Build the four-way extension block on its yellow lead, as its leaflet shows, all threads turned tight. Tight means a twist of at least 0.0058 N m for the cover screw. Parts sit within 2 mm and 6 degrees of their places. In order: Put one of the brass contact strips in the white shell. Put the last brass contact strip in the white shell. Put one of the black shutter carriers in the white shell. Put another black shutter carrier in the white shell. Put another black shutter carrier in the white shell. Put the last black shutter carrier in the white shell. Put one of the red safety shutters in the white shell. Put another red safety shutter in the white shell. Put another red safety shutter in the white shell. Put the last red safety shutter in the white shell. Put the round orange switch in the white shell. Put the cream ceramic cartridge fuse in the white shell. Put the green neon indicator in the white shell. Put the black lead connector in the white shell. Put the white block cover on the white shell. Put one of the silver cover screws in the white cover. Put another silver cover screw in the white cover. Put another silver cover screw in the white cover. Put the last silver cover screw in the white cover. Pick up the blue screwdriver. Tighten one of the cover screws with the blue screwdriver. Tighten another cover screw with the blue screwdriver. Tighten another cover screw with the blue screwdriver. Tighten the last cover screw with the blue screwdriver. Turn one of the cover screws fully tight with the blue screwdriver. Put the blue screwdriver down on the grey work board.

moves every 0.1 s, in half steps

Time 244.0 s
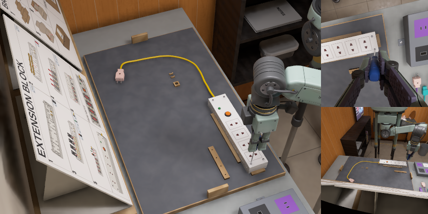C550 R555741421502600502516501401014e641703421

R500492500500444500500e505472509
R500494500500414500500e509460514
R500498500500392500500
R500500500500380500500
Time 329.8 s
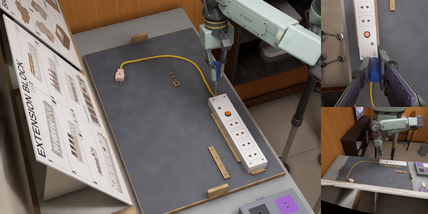C550 R534736481505597477404499473014e593679430

R500494500502500499500
R500488500504500501500
R498488501
R498496501503500501500
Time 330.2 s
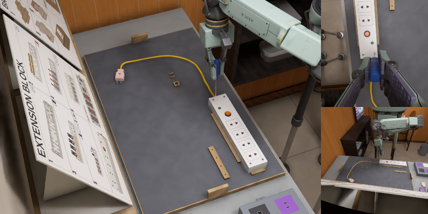C550 R533734481505598479404499473014e594679430

hold
hold
hold
R500510500502500499500
R500522500
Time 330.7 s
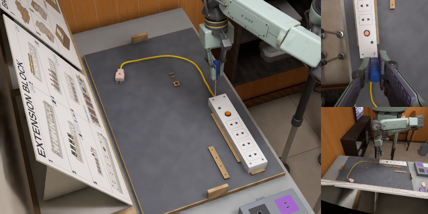C550 R533736481505598480404499473014e594680429

R499528498503498501500
R500526500503498501500
R499520498
R500514500
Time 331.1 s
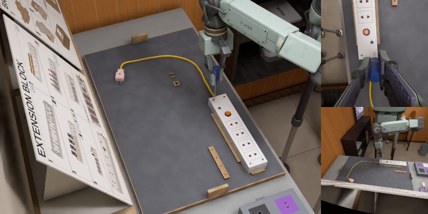C550 R533741481505598482404499472014e594682428

R498508501
hold
R500500500
hold
hold
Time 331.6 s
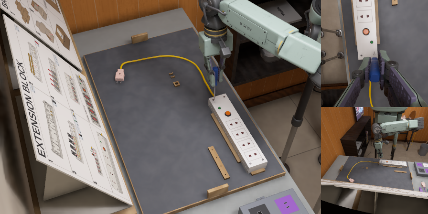C550 R533742481505598481404499472014e594682428

R500502500
hold
R500504500
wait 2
R500502500
R503502501
R504502501
R505502503500506500500
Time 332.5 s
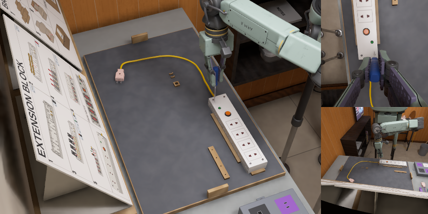C550 R534742481504598481404499472014e594682428

R503502501501528497500
R502504499501556497500
R499504498502588499500e506554473
R499506498500612500500
